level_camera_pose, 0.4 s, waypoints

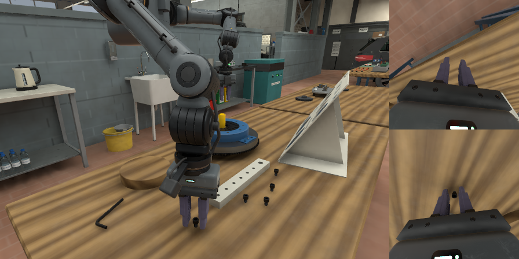R -7 332 383, 0 100 1, -97 0 23, 25. L 152 241 1168, -1 100 0, 99 0 16, 25. Base. Camera 1218, -1 33 94, 100 2 0
R498583346500600501403500523025 L538560542499600500599500516025 B500500500

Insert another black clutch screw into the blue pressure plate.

R498583346500600501403500523000
